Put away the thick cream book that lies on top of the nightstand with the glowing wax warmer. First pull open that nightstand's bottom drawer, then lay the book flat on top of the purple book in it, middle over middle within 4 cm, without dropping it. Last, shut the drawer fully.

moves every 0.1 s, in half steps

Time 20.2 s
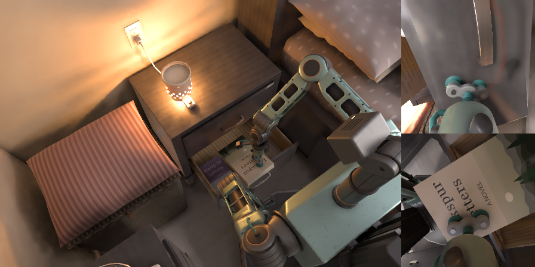C562 R536826378497596472468526591000e580716417 L522869362449517585468588464000e508788337

R445580509e464576481
R443566515e465564479
R438540521506502508500e466546475 Le500498500
R438524521508502509500
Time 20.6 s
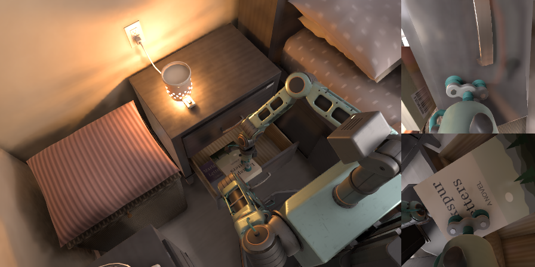C562 R524841380497596471470527591000e572730412 L522869362449517585468588464000e508788337

R442514522508502509500
R451512522508500509500
R461514519508500509500
R467518514508500509500
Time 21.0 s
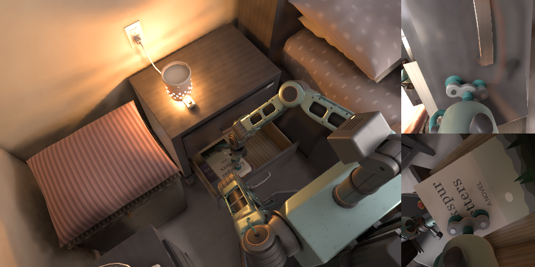C562 R513845384493597475469522593000e566735406 L522869362449517585468588464000e508788337

R470528508511500512500
R472538500517500514500
R479552488522500518500
R487566481525500520500
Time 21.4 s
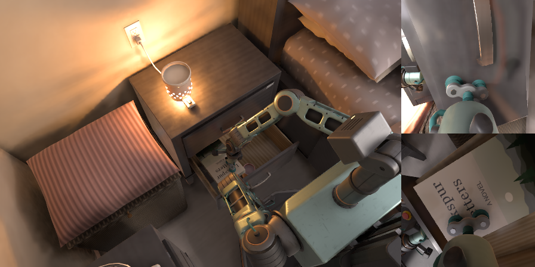C562 R507854383486598486468509594000e562742401 L522869362449517585468588464000e508788337

R496578483518500515500
R501582490511500509500
R501574496
R501558498
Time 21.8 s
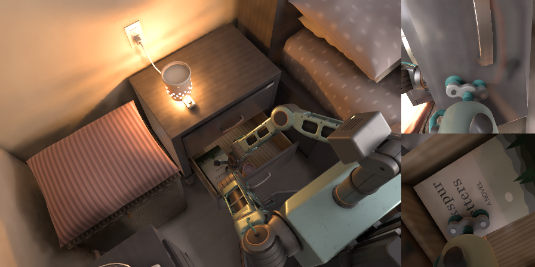C562 R507869381481598494468499595000e561756394 L522869362449517585468588464000e508788337

R502540501
R502528501
R499512502
R500502500
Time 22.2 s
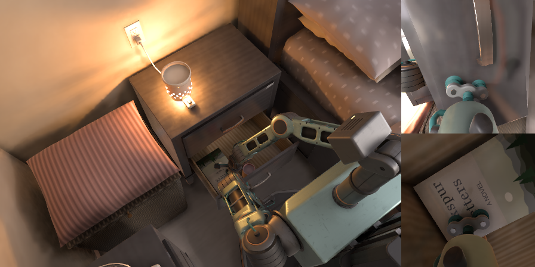C562 R507878380481598494468499595000e562763390 L522869362449517585468588464000e508788337

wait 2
R499496502502500504500
hold
R500500500
R500504500
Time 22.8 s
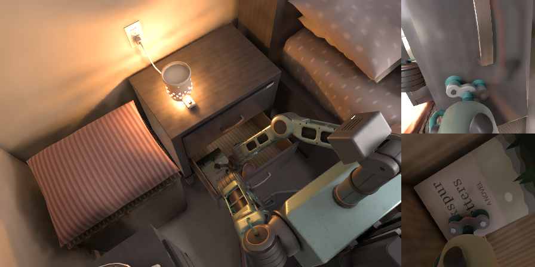C562 R507878381480598495468498595000e562763390 L522869362449517585468588464000e508788337

R500506500
R500506500
R500508500
R500510500500500503500
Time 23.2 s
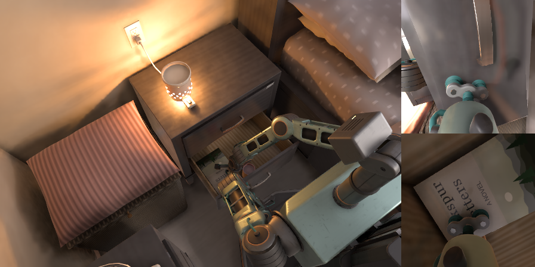C562 R507879381480598495468498595000e562764389 L522869362449517585468588464000e508788337

R500496500 L500500500500500500500
hold
hold
hold
hold
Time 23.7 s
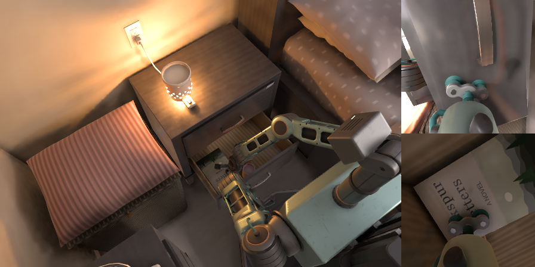C562 R507879381480598495468498595000e562764390 L522869362449517585468588464000e508788337

hold
R500498500
R500504500500500500530
hold
hold
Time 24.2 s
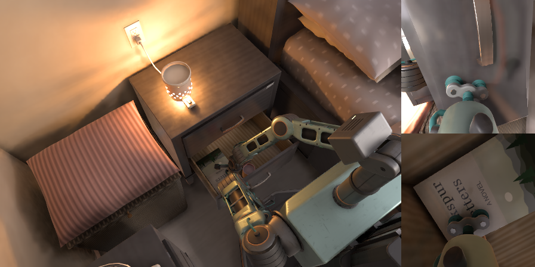C562 R507879381480598495468498595040e562764389 L522869362449517585468588464000e508788337

hold
R500498500
R500488500
R500476500
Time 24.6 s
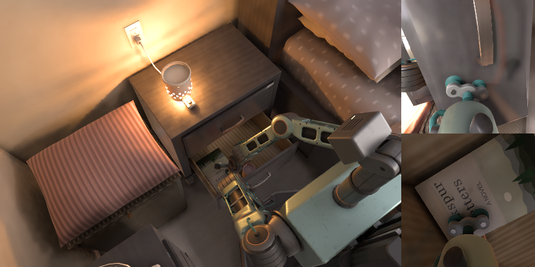C562 R507878381480598495468498595040e562763390 L522869362449517585468588464000e508788337

R503452503
R509428508
R521412515
R533406520
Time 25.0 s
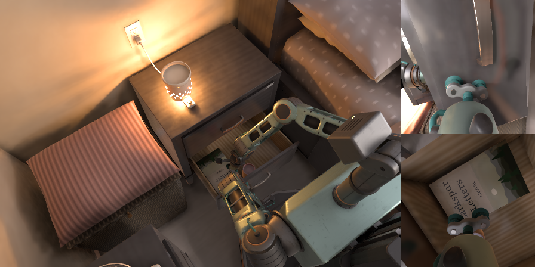C562 R510862383479598496468497595040e563750399 L522869362449517585468588464000e508788337

R544404529
R553408536
R564418542
R571428546
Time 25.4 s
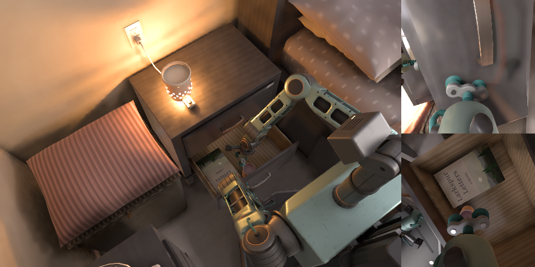C562 R522843391479598496468497595040e572731412 L522869362449516585468588464000e508788337

R569442545
R559456539
R535476524
hold
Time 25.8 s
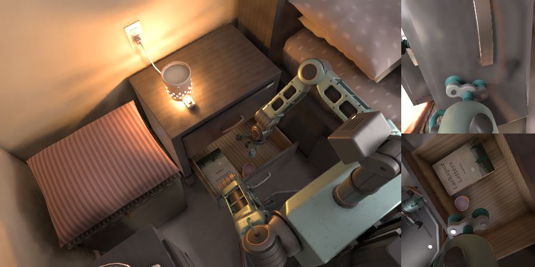C562 R532835397479598495468498595040e583721419 L522869362449516585468588464000e508788337

hold
hold
R502500501 L491500514
L480500530
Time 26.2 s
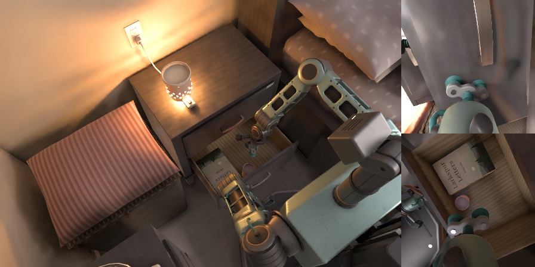C562 R532835398479598495468498595040e583720419 L521869363449517585468588464000e508788337

L464500556
L451500574
L445500585
L444500586
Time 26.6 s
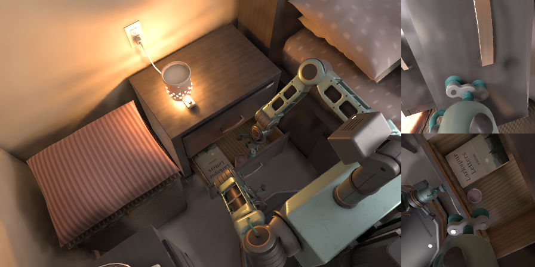C562 R532835398480598495468498595040e583720419 L513869376449517585468588464000e504784340

L447500583
L448502579
L448502579
L448502579
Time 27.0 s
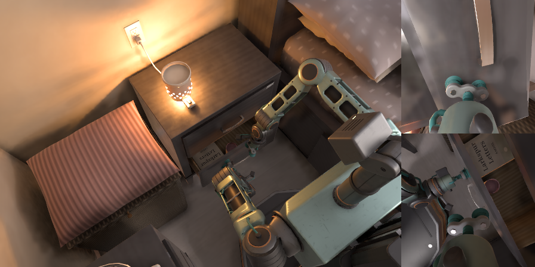C562 R532835398479598495468498595040e583720419 L499869396449516585468588464000e502782341

L455502567
L464502556
L471502544
L475502536
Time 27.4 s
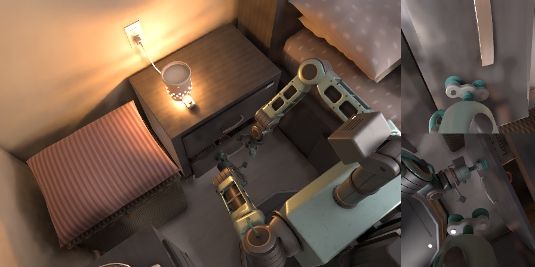C562 R532835398480598495468498595040e583720419 L492869408449516585468588464000e503783341

L481502529
L485502521
L490502515
L492502509
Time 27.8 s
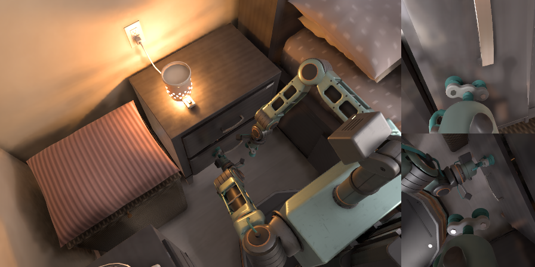C562 R532835398480598495468498595040e583720419 L489869412449516585468588464000e504784340

L494502508
L495502506
L496502505
L496502505
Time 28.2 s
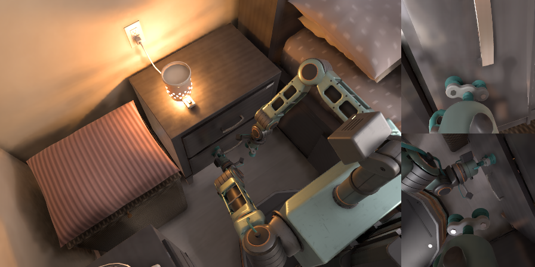C562 R532835398480598495468498595040e583720419 L488869413449516585468588464000e505785339

hold
L496502505
hold
L496502505
L495502506
hold
L494502508
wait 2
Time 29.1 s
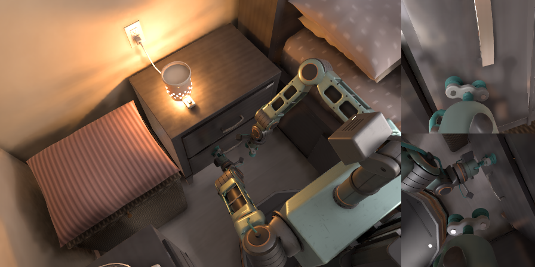C562 R532835398479598495468498595040e583720419 L488869414449516585468588464000e505785339

L494502508498500499530
hold
hold
hold
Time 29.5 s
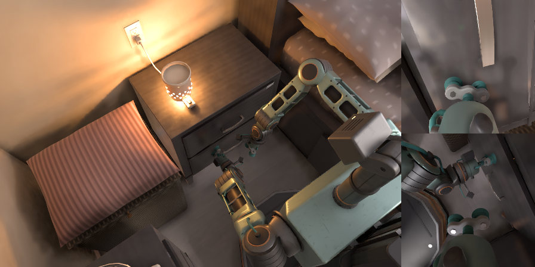C562 R532835398480598495468498595040e583720419 L487869414449517585468588464040e505785339

L500500500500500500500
L504498493
L511498483
L526496462
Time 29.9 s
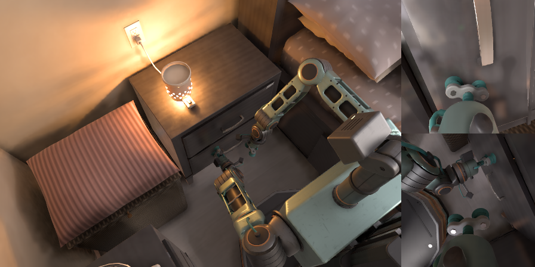C562 R532835398480598495468498595040e583720419 L488869413449517584468588464040e504784340

L537492443
L540488440
L535486446
L526488459
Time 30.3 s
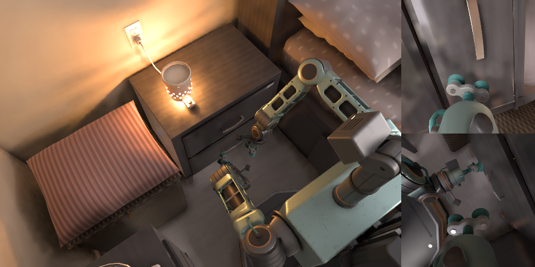C562 R532835398480598495468498595040e583720419 L496866401449517585469588463040e500779342

L516492474
L507494488
hold
hold
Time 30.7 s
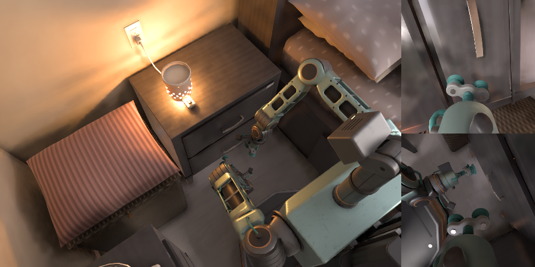C562 R532835398480598495468498595040e583720419 L498865397449517584469588464040e500778343

hold
hold
hold
hold
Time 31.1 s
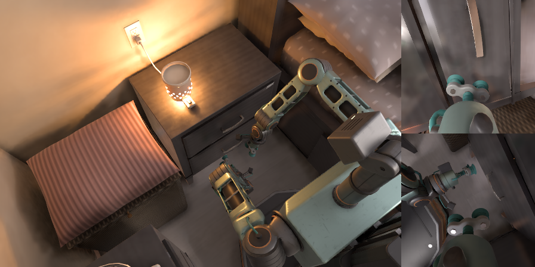C562 R532835398480598495468498595040e583720419 L498865397449517584468588464040e500778343

hold
hold
hold
hold
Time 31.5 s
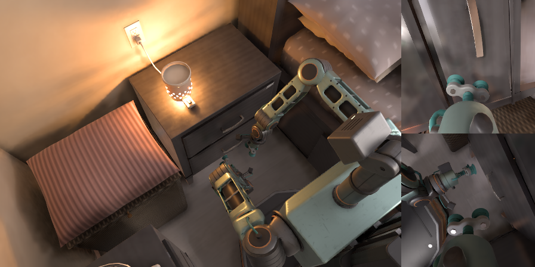C562 R532835398480598495468498595040e583720419 L498865397449517584468588464040e500778343

done
